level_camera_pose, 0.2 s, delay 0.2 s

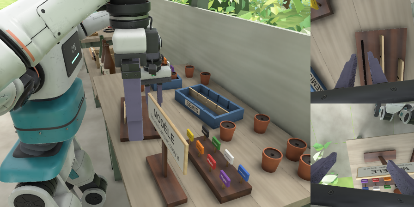R -43 240 396, 0 100 0, -8 0 100, 128. L -12 467 790, 3 100 -3, -98 2 -18, 28. Base. Camera 563, -1 49 87, 100 2 0
R489560349500600500492500600128 L497617448503600497402502482028 B500500500

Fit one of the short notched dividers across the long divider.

L482620447500600500401500488028
